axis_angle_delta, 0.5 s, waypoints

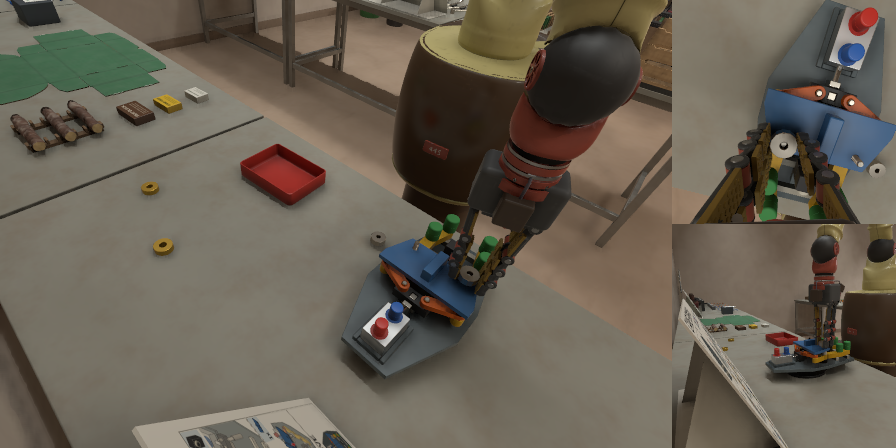R 539 211 117, 0 0 -100, 23 -97 0, 28. Base. Camera 927 226 504, -60 -39 -70, -61 79 8

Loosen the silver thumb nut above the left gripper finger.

position: 0.0 -0.1 0.0; rotation: 0.00 0.00 1.00 60.8; gripper: 1.7
